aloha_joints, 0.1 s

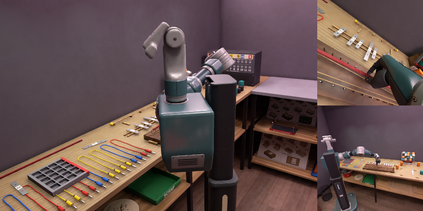R joints 63 146 -108 94 144 -30 -41, 7 -671 87, 1 9 -100, 73 -68 -6, 0, tips 15 37 124, 16 57 126, 7 44 67, -10 41 60, -22 40 54. Torso joints 632. Base. Camera 99 782 670, 1 -94 -34, -100 1 -6
[1.092, 2.556, -1.877, 1.635, 2.517, -0.519, -0.722, 0.00, 0.015, 0.037, 0.124, 0.016, 0.057, 0.126, 0.007, 0.044, 0.067, -0.010, 0.041, 0.060, -0.022, 0.040, 0.054, 0.632, 0.000, 0.000, 0.000]

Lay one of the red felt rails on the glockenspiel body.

[1.053, 2.562, -1.883, 1.678, 2.511, -0.440, -0.717, 0.00, 0.016, 0.042, 0.123, 0.017, 0.051, 0.125, 0.007, 0.044, 0.066, -0.010, 0.042, 0.060, -0.021, 0.040, 0.054, 0.631, 0.000, 0.000, 0.000]
